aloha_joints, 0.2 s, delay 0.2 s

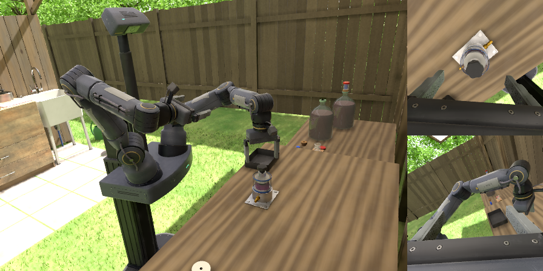R joints -33 -8 -53 106 57 88 94, 366 -200 1299, 24 96 -11, 90 -27 -34, 110. L joints -11 69 53 49 118 -95 -9, 572 -51 1045, 0 0 -100, -86 -52 0, 110. Torso joints 556. Base. Camera 753 -1051 1560, -36 85 -37, 93 36 -8
[-0.195, 1.197, 0.927, 0.856, 2.052, -1.655, -0.159, 1.00, -0.569, -0.146, -0.920, 1.844, 1.000, 1.533, 1.637, 1.00, 0.556, 0.000, 0.000, 0.000]

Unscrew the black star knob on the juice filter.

[-0.152, 1.239, 0.993, 0.897, 1.978, -1.643, -0.952, 0.52, -0.524, -0.055, -0.915, 1.920, 1.018, 1.226, 1.531, 0.91, 0.556, 0.000, 0.000, 0.000]
